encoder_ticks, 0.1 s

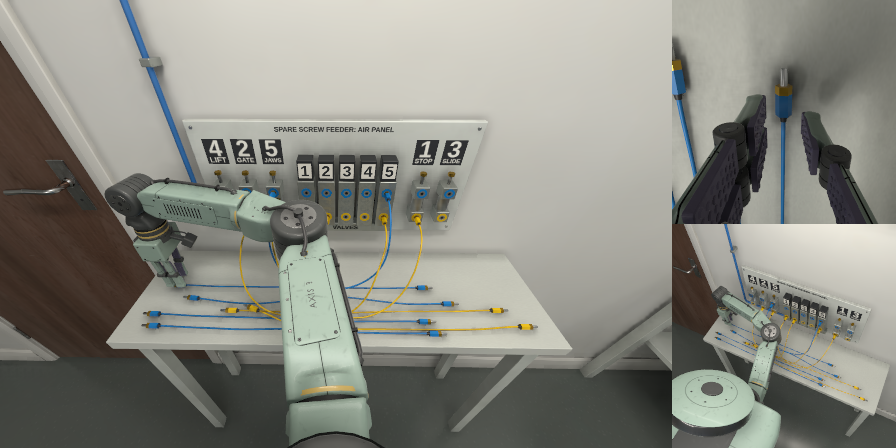R joints -4 96 -89 75 96 -91 -11, 684 413 45, 0 2 -100, 100 -1 0, 26. Torso joints 597. Base. Head 0 38. Camera 243 0 559, 79 0 -61, 0 -100 0
2000,3140,1032,2896,3139,1013,1927,26,597,0,0,2048,2048,2479

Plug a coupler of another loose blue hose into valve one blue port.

2007,3121,1024,2910,3123,1027,1936,21,597,0,0,2048,2048,2479
